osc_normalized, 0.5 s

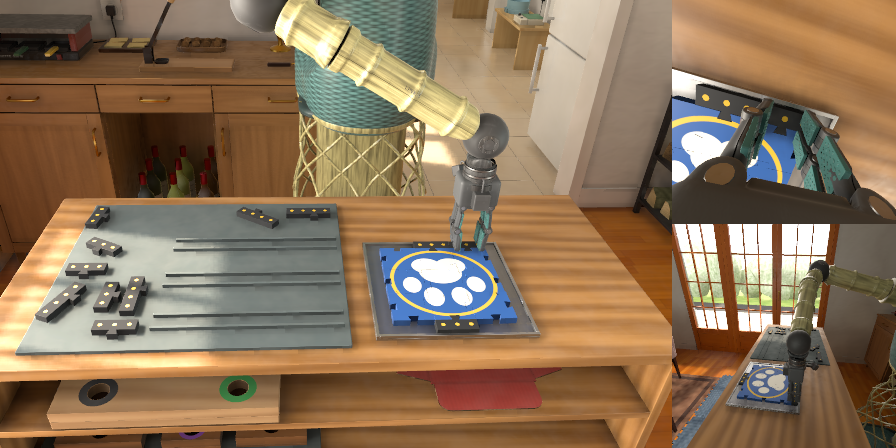R 628 218 38, 1 0 -100, -7 100 0, 39. Base. Camera 1680 -42 725, -85 -1 -53, -3 100 2

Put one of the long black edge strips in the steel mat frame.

[-0.032, -0.167, 0.219, 0.006, 0.008, -0.075, -0.94, 0.000, 0.000, 0.000]
